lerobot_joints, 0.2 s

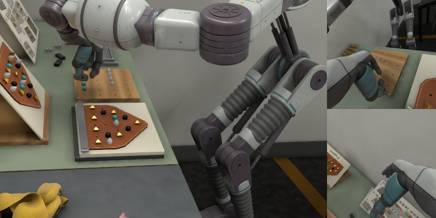R joints 109 36 -40 104 54 -111 43, 773 -186 1200, 0 0 -100, 100 0 0, 119, tips 21 -14 152, 30 130 154, 6 130 155. L joints 107 38 -82 91 112 -87 -87, 678 98 838, 4 3 -100, 74 67 5, 7, tips 24 -38 133, 26 -78 135, 8 -54 93. Torso joints 374. Camera 1036 1355 1357, -40 -81 -42, -91 41 8
{"right_j1.pos": 108.9, "right_j2.pos": 36.0, "right_j3.pos": -39.5, "right_j4.pos": 104.0, "right_j5.pos": 54.0, "right_j6.pos": -110.9, "right_j7.pos": 43.3, "right_grip.pos": 100, "right_thumb_x.pos": 21.3, "right_thumb_y.pos": -13.6, "right_thumb_z.pos": 151.9, "right_index_x.pos": 29.9, "right_index_y.pos": 129.6, "right_index_z.pos": 153.6, "right_middle_x.pos": 5.7, "right_middle_y.pos": 130.2, "right_middle_z.pos": 154.5, "left_j1.pos": 106.7, "left_j2.pos": 38.2, "left_j3.pos": -81.8, "left_j4.pos": 91.0, "left_j5.pos": 112.4, "left_j6.pos": -86.7, "left_j7.pos": -86.9, "left_grip.pos": 6, "left_thumb_x.pos": 24.0, "left_thumb_y.pos": -38.4, "left_thumb_z.pos": 133.5, "left_index_x.pos": 26.2, "left_index_y.pos": -78.0, "left_index_z.pos": 135.2, "left_middle_x.pos": 8.5, "left_middle_y.pos": -54.1, "left_middle_z.pos": 92.5, "t1.pos": 374.3}

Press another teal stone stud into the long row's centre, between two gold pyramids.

{"right_j1.pos": 108.9, "right_j2.pos": 36.0, "right_j3.pos": -39.5, "right_j4.pos": 104.1, "right_j5.pos": 54.0, "right_j6.pos": -110.9, "right_j7.pos": 43.3, "right_grip.pos": 100, "right_thumb_x.pos": 21.2, "right_thumb_y.pos": -13.5, "right_thumb_z.pos": 151.9, "right_index_x.pos": 30.0, "right_index_y.pos": 129.5, "right_index_z.pos": 153.6, "right_middle_x.pos": 5.7, "right_middle_y.pos": 130.2, "right_middle_z.pos": 154.5, "left_j1.pos": 106.1, "left_j2.pos": 35.4, "left_j3.pos": -82.4, "left_j4.pos": 89.8, "left_j5.pos": 111.5, "left_j6.pos": -84.9, "left_j7.pos": -86.1, "left_grip.pos": 6, "left_thumb_x.pos": 24.1, "left_thumb_y.pos": -38.0, "left_thumb_z.pos": 133.6, "left_index_x.pos": 26.3, "left_index_y.pos": -77.1, "left_index_z.pos": 134.9, "left_middle_x.pos": 8.4, "left_middle_y.pos": -54.0, "left_middle_z.pos": 92.5, "t1.pos": 374.4}
